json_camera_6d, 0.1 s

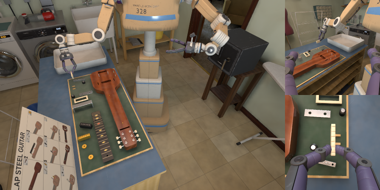R -534 -171 1234, 20 94 26, -93 27 -26, 1, tips 0 -8 145, 0 9 146. L 173 -306 1021, -95 -16 26, 29 -69 66, 126, tips 0 75 146, 0 -74 147. Base. Camera 888, -1 -70 -71
{"right": {"position": [-0.534, -0.171, 1.234], "rotation": [0.313, 0.190, -0.931, -0.928, 0.270, -0.257], "gripper": 0.001, "thumb": [0.000, -0.008, 0.145], "index": [0.000, 0.009, 0.146]}, "left": {"position": [0.173, -0.306, 1.021], "rotation": [-0.073, -0.710, -0.701, 0.295, -0.687, 0.665], "gripper": 0.126, "thumb": [0.000, 0.075, 0.146], "index": [0.000, -0.074, 0.147]}, "base": [0.000, 0.000, 0.000]}

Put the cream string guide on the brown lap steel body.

{"right": {"position": [-0.535, -0.171, 1.235], "rotation": [0.312, 0.188, -0.931, -0.928, 0.270, -0.256], "gripper": 0.000, "thumb": [0.000, 0.021, 0.126], "index": [0.000, -0.033, 0.114]}, "left": {"position": [0.172, -0.308, 1.022], "rotation": [-0.072, -0.710, -0.700, 0.294, -0.686, 0.666], "gripper": 0.126, "thumb": [0.000, 0.075, 0.146], "index": [0.000, -0.074, 0.147]}, "base": [0.006, 0.003, 0.004]}
